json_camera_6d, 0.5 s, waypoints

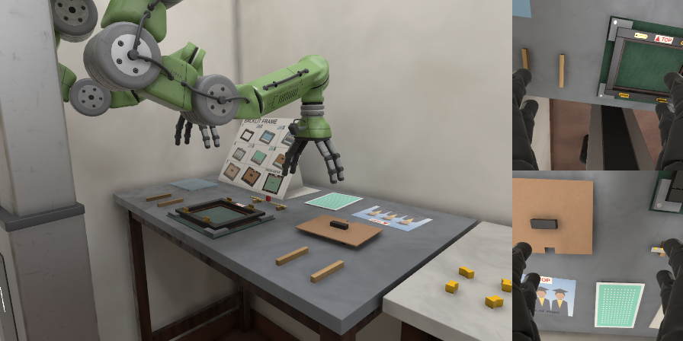R 146 8 873, 2 98 19, -75 -11 66, 126, tips 18 -74 147, 18 74 147, -18 74 147, -18 -74 147. L -187 -88 1039, 2 98 19, 75 11 -66, 126, tips 18 74 147, 18 -74 147, -18 -74 147, -18 74 147. Base. Camera 1167, -2 -98 -19
{"right": {"position": [0.146, 0.008, 0.873], "rotation": [-0.666, 0.158, -0.729, -0.745, -0.113, 0.657], "gripper": 0.126, "thumb": [0.018, -0.074, 0.147], "index": [0.018, 0.074, 0.147], "middle": [-0.018, 0.074, 0.147], "ring": [-0.018, -0.074, 0.147]}, "left": {"position": [-0.187, -0.088, 1.039], "rotation": [0.666, -0.161, 0.728, 0.745, 0.112, -0.657], "gripper": 0.126, "thumb": [0.018, 0.074, 0.147], "index": [0.018, -0.074, 0.147], "middle": [-0.018, -0.074, 0.147], "ring": [-0.018, 0.074, 0.147]}, "base": [0.000, 0.000, 0.000]}

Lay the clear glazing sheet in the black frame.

{"right": {"position": [0.145, 0.009, 0.873], "rotation": [-0.666, 0.161, -0.728, -0.745, -0.111, 0.657], "gripper": 0.126, "thumb": [0.018, -0.074, 0.147], "index": [0.018, 0.074, 0.147], "middle": [-0.018, 0.074, 0.147], "ring": [-0.018, -0.074, 0.147]}, "left": {"position": [-0.188, -0.089, 1.040], "rotation": [0.666, -0.164, 0.728, 0.745, 0.110, -0.658], "gripper": 0.126, "thumb": [0.018, 0.074, 0.147], "index": [0.018, -0.074, 0.147], "middle": [-0.018, -0.074, 0.147], "ring": [-0.018, 0.074, 0.147]}, "base": [0.058, -0.029, 0.012]}
